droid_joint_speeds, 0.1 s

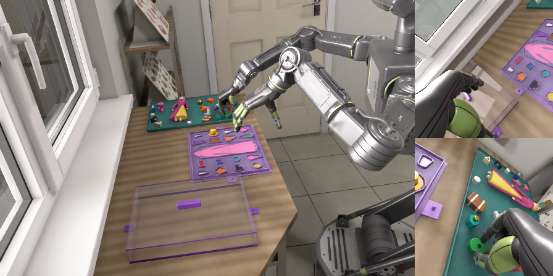R joints 95 37 -112 75 70 -46 51, 649 -230 21, 0 0 -100, 100 1 0, 5, tips 15 31 124, 16 59 125, 7 44 71, -10 40 64, -21 39 57. L joints 99 67 -69 116 79 -91 47, 454 289 241, 0 0 -100, -100 0 0, 96, tips 15 12 123, 21 -106 124, 4 -106 125, -13 -107 122, -28 -104 102. Torso joints 302. Base. Camera 343 1257 762, 23 -84 -49, -97 -21 -11

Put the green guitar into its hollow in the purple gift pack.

[0.31, 0.04, -0.07, 0.11, 0.26, -0.13, -0.14, 1.00, 0.002, 0.014, 0.008, 0.000, 0.000, 0.000, 0.000, 0.000, -0.011, 0.000, -0.001, -0.010, 0.000, 0.000, 0.000, 0.00, 0.00, 0.00, 0.00, 0.00, 0.00, 0.00, 0.00, 0.000, 0.000, 0.000, 0.000, 0.000, 0.000, 0.000, 0.000, 0.000, 0.000, 0.000, 0.000, 0.000, 0.000, 0.000, 0.000, 0.000, 0.000, 0.00]
